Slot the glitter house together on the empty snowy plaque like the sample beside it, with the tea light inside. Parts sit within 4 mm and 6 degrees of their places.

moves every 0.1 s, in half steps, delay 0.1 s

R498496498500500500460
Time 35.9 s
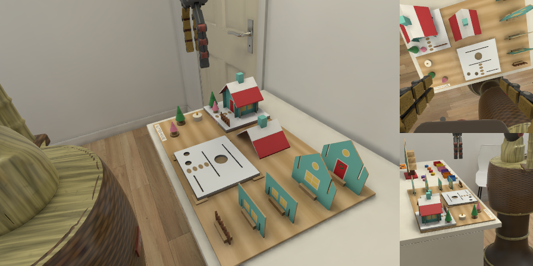C534 R496543394500600500517500402132e430419333

R495502516500500500460
R488510543500502500460
R482526569
R481540583500504500500
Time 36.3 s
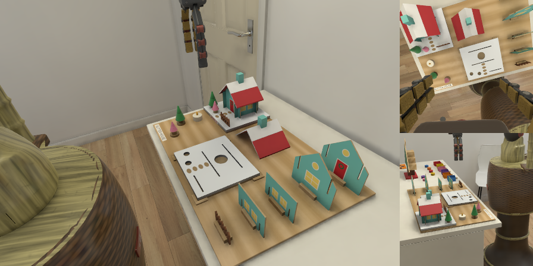C534 R494545400500600499516499401129e431419336

R481556583502504500460
R482564579504506500460
R482572575504506500460
R482576573502506498460
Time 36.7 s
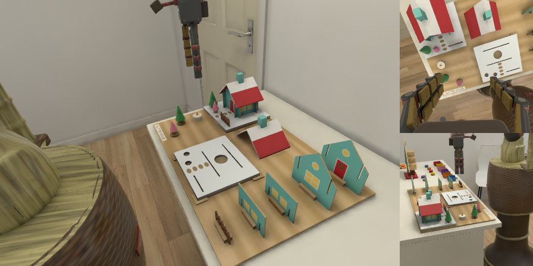C534 R491557417500600499513499401096e437425349

R482580569502506498464
R483584567502506500500
R485586561504506500500
R487588559
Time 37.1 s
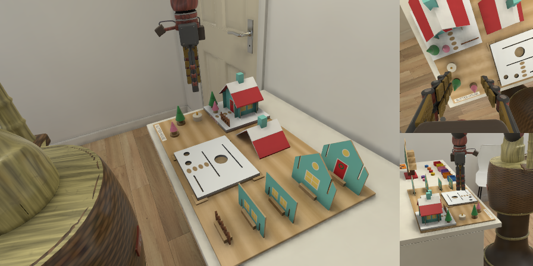C534 R488574432500600499509499400059e443434364

R488584549502504498500
R489582539502504500500
R492570527502504500500
R497556516
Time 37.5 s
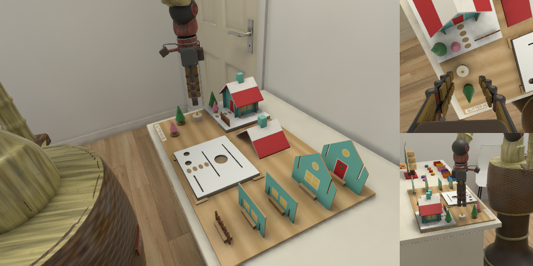C534 R486592442500600499506499400055e448446378

R500534506
R498516498
hold
R498498498
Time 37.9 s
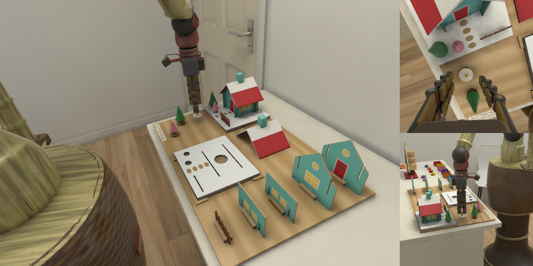C534 R486599444500600499506499400055e450451383

hold
hold
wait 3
R496494494
R496492494
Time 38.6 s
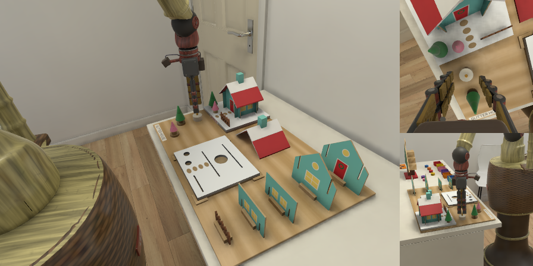C534 R486599444500600500506500400055e450452383

hold
R498496498
hold
hold
R500514500
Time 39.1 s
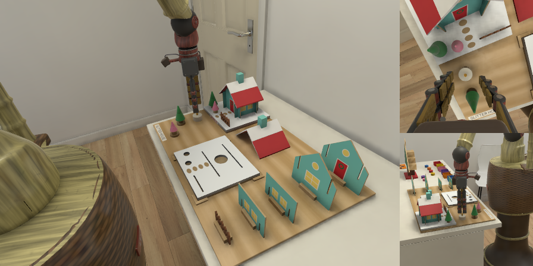C534 R486599443500600500506500400055e449451382

R502538500502502498500
R502548500
R502538502
R500522500
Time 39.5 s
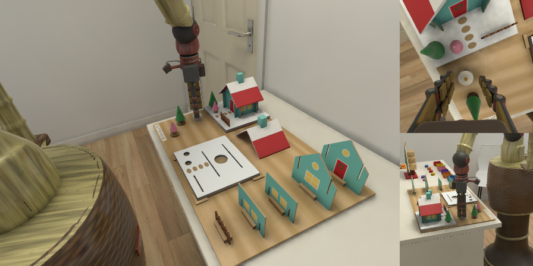C534 R486605444500600500505500400055e451455385

hold
hold
R498496498
R498498498
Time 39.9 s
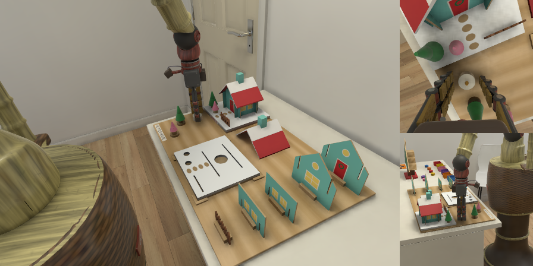C534 R486609444501600501505500400055e452457386

hold
R498496498500500500475
hold
hold
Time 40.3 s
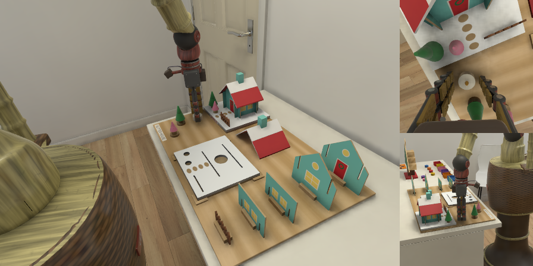C534 R486609444501600500505500400055e452457387

hold
hold
hold
hold
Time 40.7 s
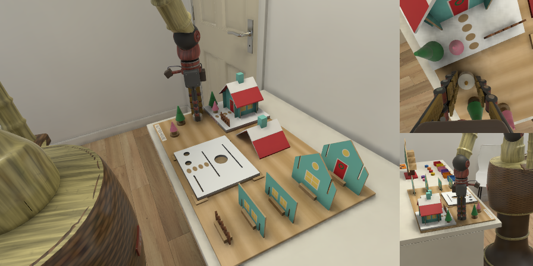C534 R486609444501600500505500400036e452457387

hold
R498496498500500500492
R498472494
R501444486500502500500
R514436453500510500500
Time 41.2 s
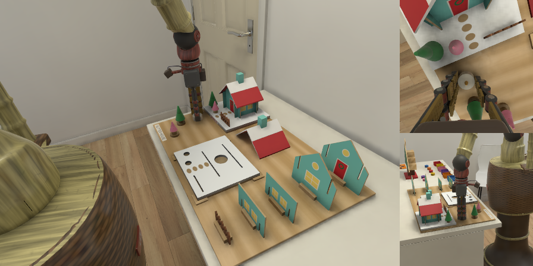C534 R486608444500600500505500400035e452457386

R523452412500520500500
R532472382500530502504
R536482375500536500500
R536492373498538500500
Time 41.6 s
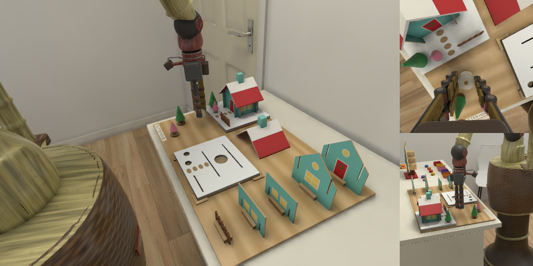C534 R490598429500600501492501400035e452446374

R536496373498538500500
R534500372498538500500
R534502374498536500500
R531508386496532500500
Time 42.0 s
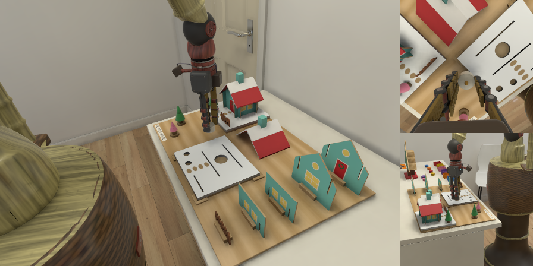C534 R498597403500600502466501406035e456441360

R528512402496526500500
R520520427498518500500
R512526449498510500500
R506520472498504498500
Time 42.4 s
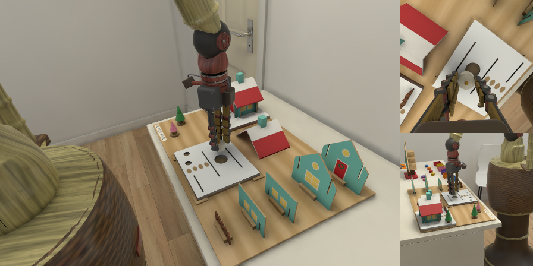C534 R503600383499600501449500414035e460440351

R503510488
hold
hold
hold
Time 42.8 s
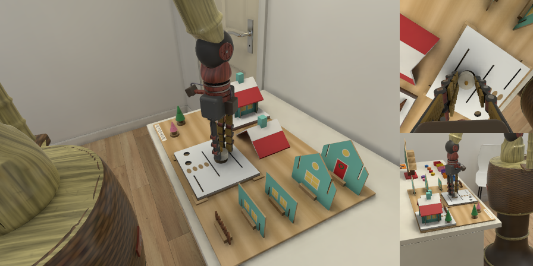C534 R504604379500600500447500415035e462442351

R498498498
R496500498
R494502496
R494506496
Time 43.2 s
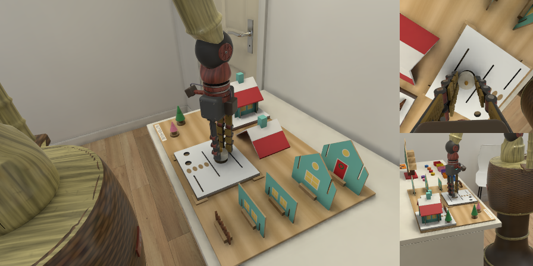C534 R504604379500600500447500415035e463442351

R496508498
R498508498
R498508498
R498508498
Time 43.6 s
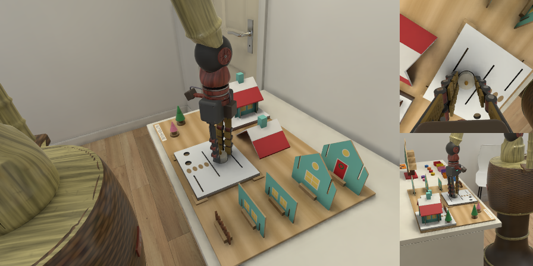C534 R504606379500600500447500415035e463443352

hold
hold
R498496498500500500510
R498498498500500500508
hold
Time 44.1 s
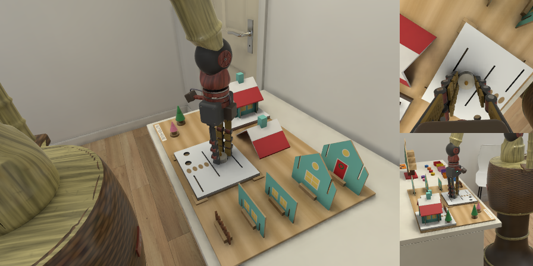C534 R504607379500600500447500415035e464444352

hold
hold
hold
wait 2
R498468500
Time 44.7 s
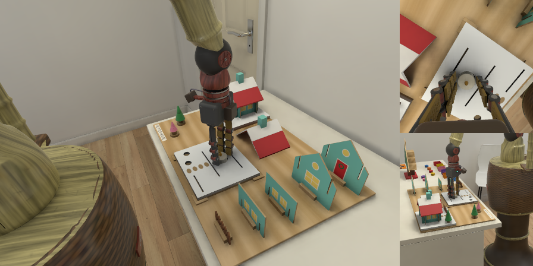C534 R504607379500600500447500415043e464444353

R492442505500502500500
R472434528500512500500
R446448550500522500500
R430460573500532500500
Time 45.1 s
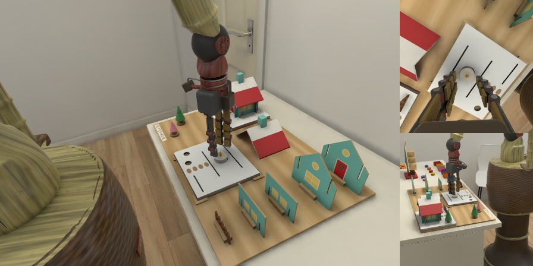C534 R501599381500600500445500417043e458439350

R425468582500536500500
R421476584502540502500
R419482584502542502500
R421486582502540502500
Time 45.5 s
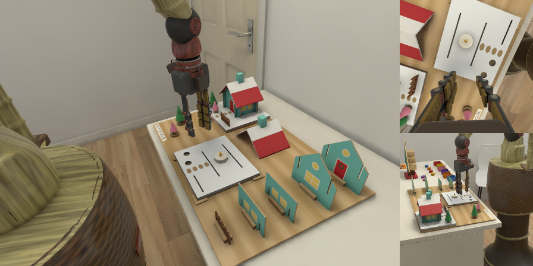C534 R487593398501600499426500433043e447435356

R425492578502536502500
R434498569502530502500
R441504557502524502500
R458512543502516500500
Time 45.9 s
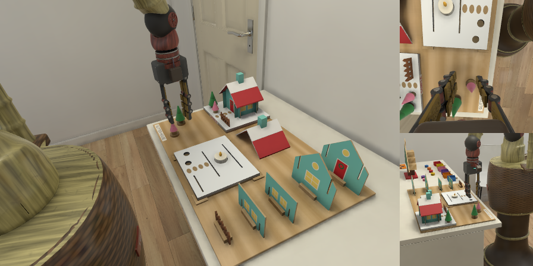C534 R472591414500600499411500454043e440436363

R472520528502510500500
R485518511
hold
R500498500
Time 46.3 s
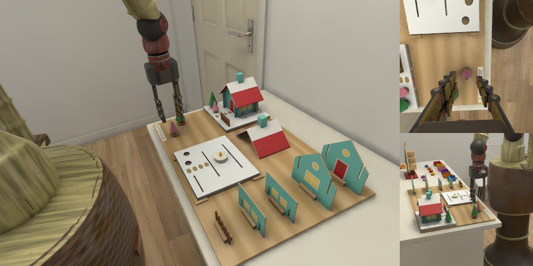C534 R466595421500600500408500461043e438439369

hold
hold
hold
hold
hold
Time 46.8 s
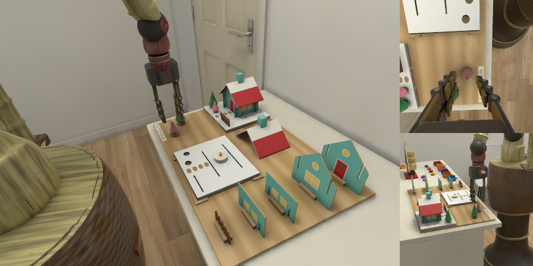C534 R466595421500600500408500461043e438439369

R498498498
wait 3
R498516498
R496534498
R496544498
R498540500
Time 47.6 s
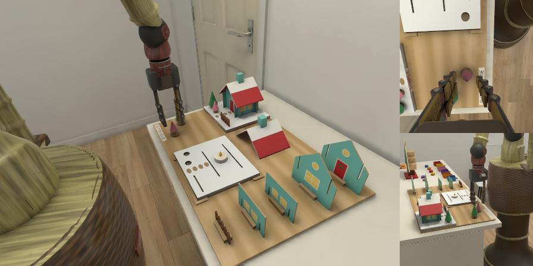C534 R465600421500600500408500461043e439441371

R498532498
R498524498
R498512498
R496506496
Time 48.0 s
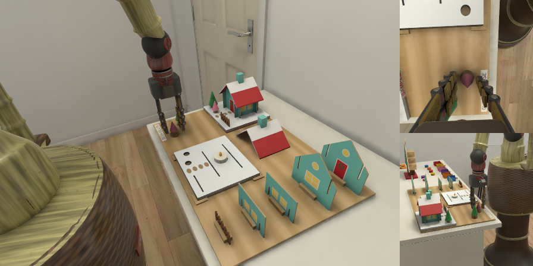C534 R465607422500600500408500461043e441446376

hold
hold
hold
R500496498500500500477
hold
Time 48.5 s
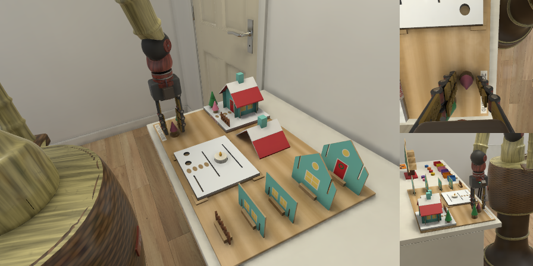C534 R465608421500600500408500461043e442447376

hold
hold
hold
hold
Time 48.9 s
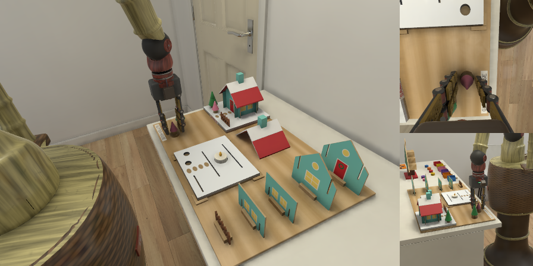C534 R465608421500600500408500461035e442447376

hold
hold
R498496498500500500494
hold
R498492496
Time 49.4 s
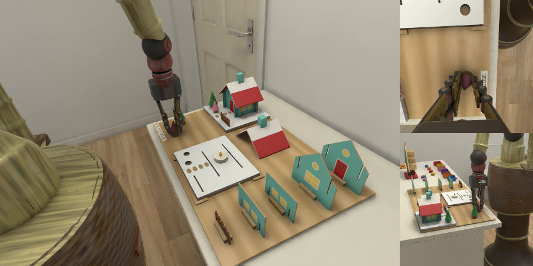C534 R465608421500600500408500461023e442447376

R500468494
R503442486
R512438455
R524454422
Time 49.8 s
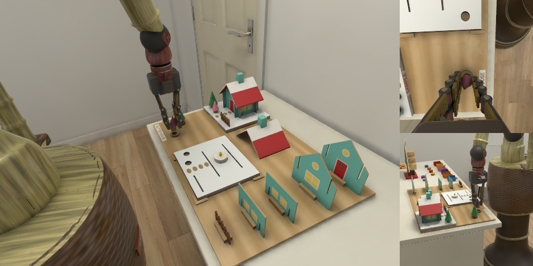C534 R466601420500600500408500461023e440443372

R532476398
R537486395
R535498394
R533502396
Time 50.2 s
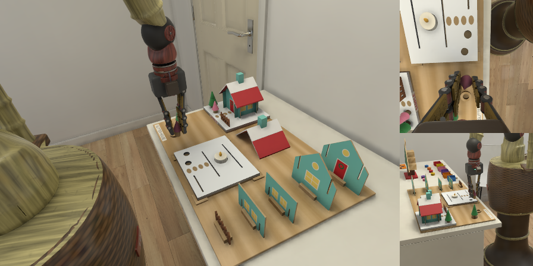C534 R473596400500600501408500461023e442436359

R530510404
R527514416e530500476
R519524437e533510493
R511528459e530516504
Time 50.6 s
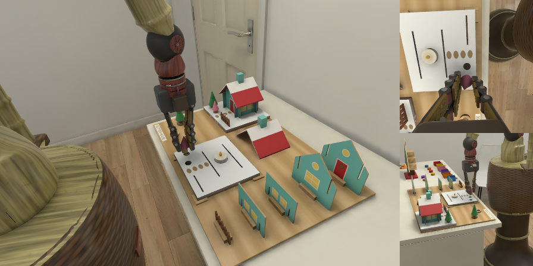C534 R479599381499600501408500461023e446434351

R504524480e521516508
R501508492e510508505
R498500496e506504504
Re504502502
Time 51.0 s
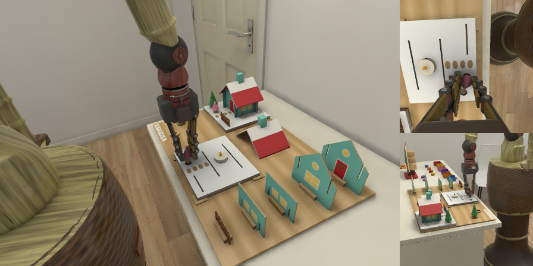C534 R480603378500600500408500461023e450437351

hold
hold
R500498500
R500500500
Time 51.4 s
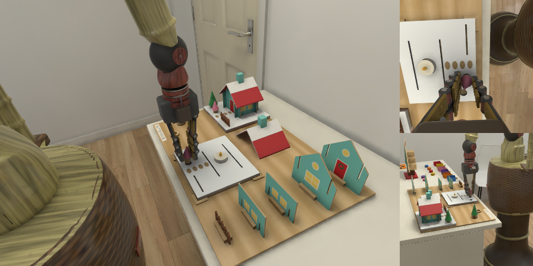C534 R480603378500600500408500461023e450437351

R500504500
R500506498
R498508498
R496508498
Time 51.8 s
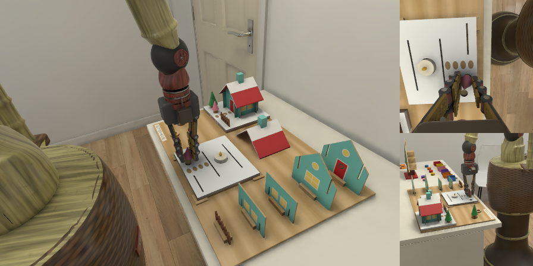C534 R480604378500600500408500461023e451438352

R496510498
R498508498
hold
R498496498
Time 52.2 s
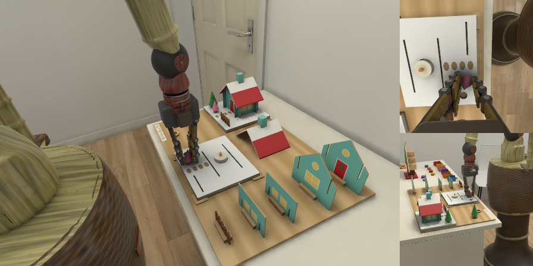C534 R480607378500600500408500461023e452439353

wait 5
R498498498500500500529
hold
hold
hold
